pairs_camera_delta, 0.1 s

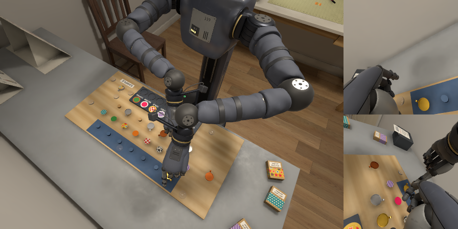R 26 75 734, 0 54 84, 2 84 -54, 38, tips 16 9 118, 16 80 113, 6 44 74, -10 40 66, -21 39 59. L -5 188 637, -1 54 84, 32 -80 51, 72, tips 15 12 123, 16 -106 124, 6 -44 74, -10 -40 66, -21 -39 59. Base. Camera 1582, 1 -54 -84

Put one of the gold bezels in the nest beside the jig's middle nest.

R: position x=-1 y=+9 z=+14 grip=-8 thumb thumb_x=+0 thumb_y=+7 thumb_z=-11 index index_x=+0 index_y=-2 index_z=-5 middle middle_x=+0 middle_y=+0 middle_z=+1 ring ring_x=+0 ring_y=+0 ring_z=+1 little little_x=+0 little_y=+0 little_z=+0 | L: position x=+0 y=+0 z=-1 grip=-1 thumb thumb_x=+0 thumb_y=+0 thumb_z=+0 index index_x=+0 index_y=+0 index_z=+0 middle middle_x=+0 middle_y=+0 middle_z=+1 ring ring_x=-1 ring_y=+0 ring_z=+1 little little_x=+0 little_y=+0 little_z=+0 | base forward=+0 left=+0 turn_left=+0.0
